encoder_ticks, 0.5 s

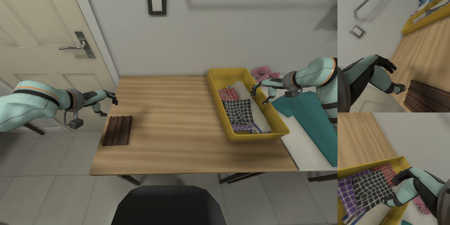R joints 28 62 1 102 -142 99 148, 506 -389 159, -6 -3 -100, 93 37 -7, 45, tips 12 10 104, 18 68 105, 3 68 105. L joints 32 82 -21 136 79 -65 52, 431 223 182, 15 -8 -99, -85 50 -17, 45, tips 13 -11 105, 18 -68 105, 3 -68 105. Torso joints 233. Base. Head 0 46. Camera 143 0 549, 59 0 -81, 0 -100 0
2371,2756,2063,3206,436,3170,3730,45,12,10,104,18,68,105,3,68,105,2407,2976,1806,3600,2946,1314,2644,45,13,-11,105,18,-68,105,3,-68,105,233,0,0,2048,2047,2570

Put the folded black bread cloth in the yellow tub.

2298,2772,2147,3277,472,3168,3726,57,13,3,104,18,76,105,3,76,105,2397,2999,1823,3614,2958,1323,2648,57,13,-3,105,18,-76,105,3,-76,105,233,0,0,2048,2047,2570
